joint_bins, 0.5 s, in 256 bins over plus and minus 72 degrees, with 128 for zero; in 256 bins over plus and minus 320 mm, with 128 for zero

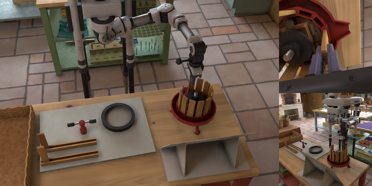R joints -102 99 85 95 81 94 96, 553 428 202, 0 0 -100, -100 0 0, 9. Torso joints 677. Base. Camera 1698 -50 1439, -66 11 -74, 16 99 0

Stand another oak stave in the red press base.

128 128 128 128 128 128 128 61 128 128 128 128
